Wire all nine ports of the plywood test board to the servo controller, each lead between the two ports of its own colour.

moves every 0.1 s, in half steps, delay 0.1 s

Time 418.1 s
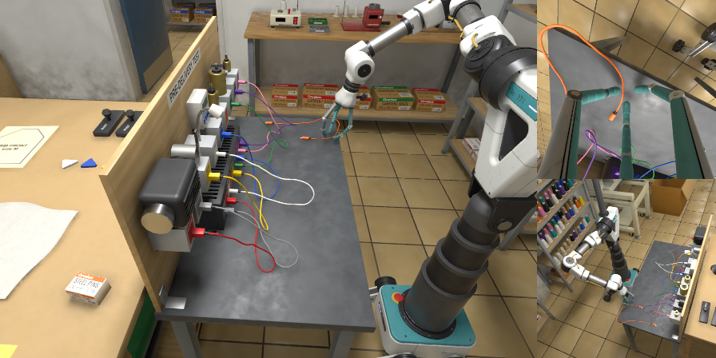C540 R564675533475597503488500401031t500479699i522512700m482510699e656556544

R426468587501490513500
R417474591500488515500
R413476589500488515500
R407482576502490514500
R403486562503494512500
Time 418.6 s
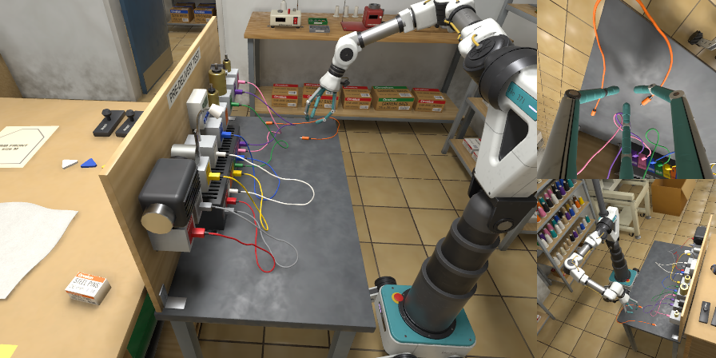C540 R547668551466594501496499400033t500478699i520511699m480511700e653562545

R399494543503496507500
R395500526
R396504513
R397504506
R412504501
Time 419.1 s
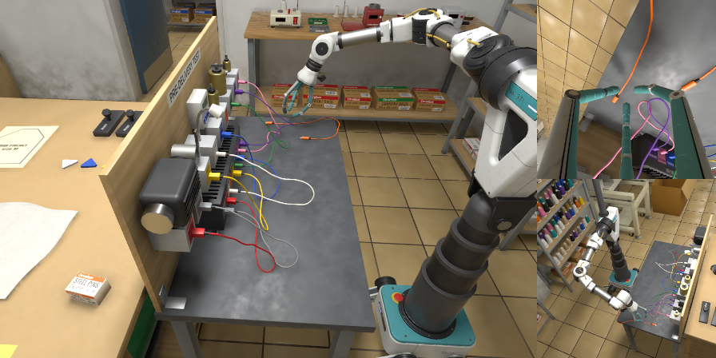C540 R523667562462592500500500400033t500478699i520511699m480511700e637579546

R431504499
R462500498
R486498498
hold
hold
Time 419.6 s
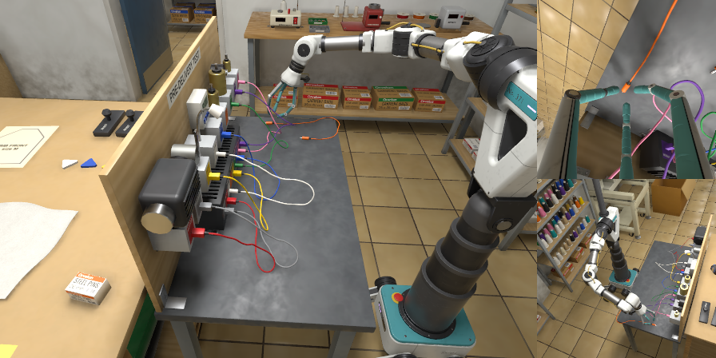C540 R509668562462592500500500400033t500478699i520511699m480511700e625588543

hold
hold
hold
R503496501
hold
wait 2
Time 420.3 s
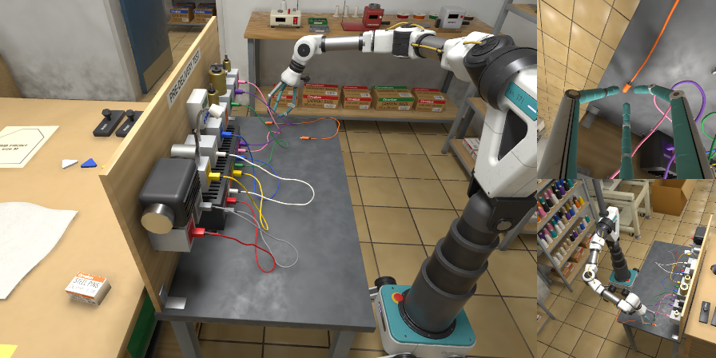C540 R509668563461592501500501400033t500478699i520511699m480511700e625588543

R499516494498500501500m501500500
R498534490t500505499i494497499m506497499
R499546489t500501500i499499500m501499500
R500542491
R501538493500498500500
R502532495
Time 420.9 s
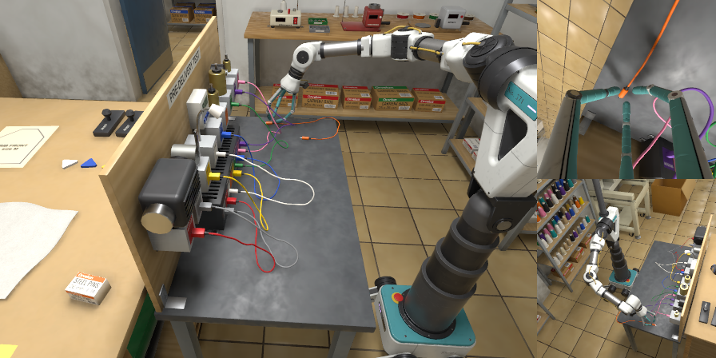C540 R509676562461592500500500400028t500479699i518510699m482510699e623591543

R501522497
hold
Ri504501502
Rt500503500i502500502m502499500
Rt500505500i500499502m504498500
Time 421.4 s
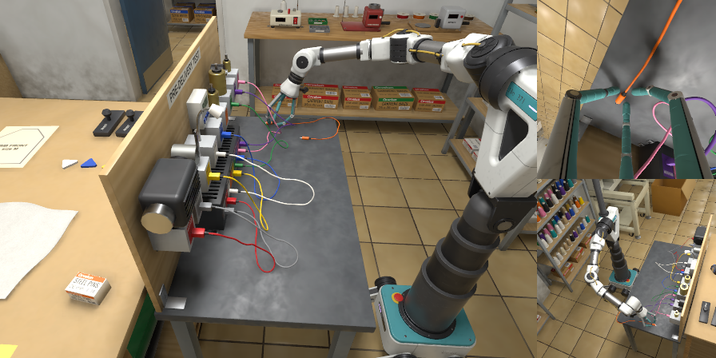C540 R509680561461592499501499400027t500479699i514509698m482510699e622593542

Rt500505500i500499502m504498500
Rt500505500i500498502m504498500
Rt500505500i500498502m504498500
Rt500505500i499498501m504498500
Rt500505500i499498501m504498500
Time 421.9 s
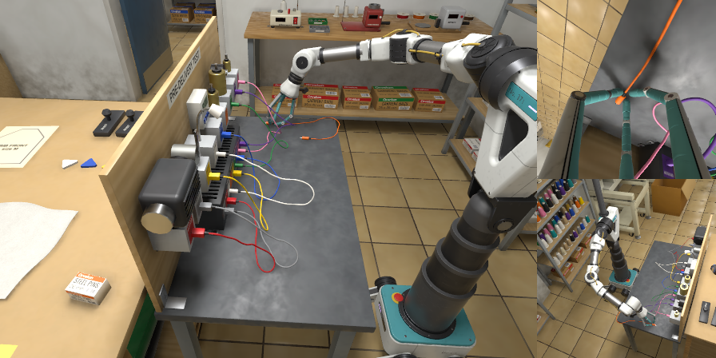C540 R509680561461592499501499400013t500487699i509507698m487507699e622593542

Rt500505500i499498501m504497500
Rt500499500i499498501m500499500
Ri498498501
Ri498497500
Ri497497501
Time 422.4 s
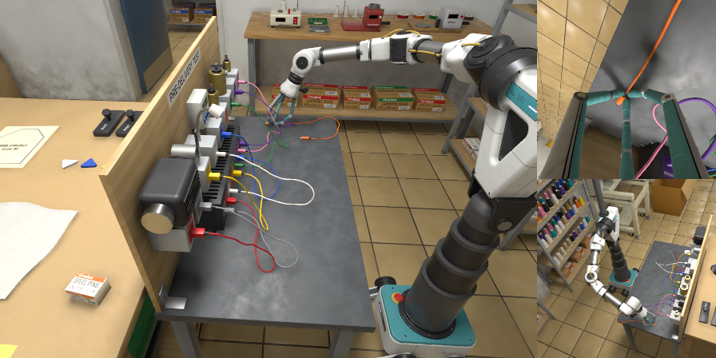C540 R509680561461592499501500400009t500488700i506505699m489507700e622593542

Rt500505499i498497499m506497498
Rt500509497i493495497m511493496
Rt500512496i490493495m514492495
Rt500513495i489492494m513491494
Rt500511496i490493495m509493496
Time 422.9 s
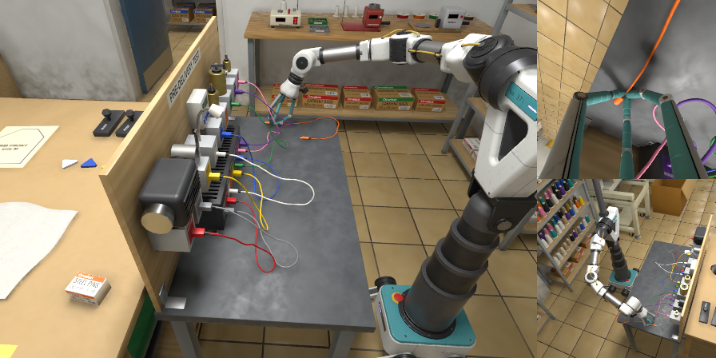C540 R509680561461592499501500400002t500490699i504504699m495505698e622593542

Rt500509497i491494496m507494497
Rt500508498i493494497m506495498
hold
R505496497
R519486498
R534474497
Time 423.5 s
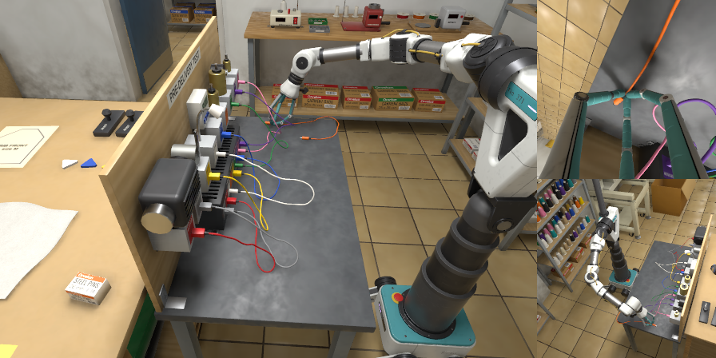C540 R509680561461592499501500400002t500491699i504504699m495504699e623593542

R547462498i492494496
R555458494
R566452489
R577448484499498503500
R590442476
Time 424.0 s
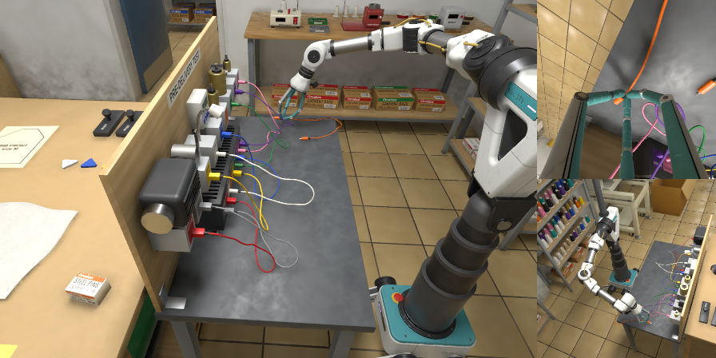C540 R520672561461592500501500400002t500491699i504504699m495505699e633584545

R598440468499498503500
R592442451499498503500e582410495
R583446431499496503500t500509497i491493496m508494496e572418489
R562456405t500508497i492494496m507495497
R545466387498496501500
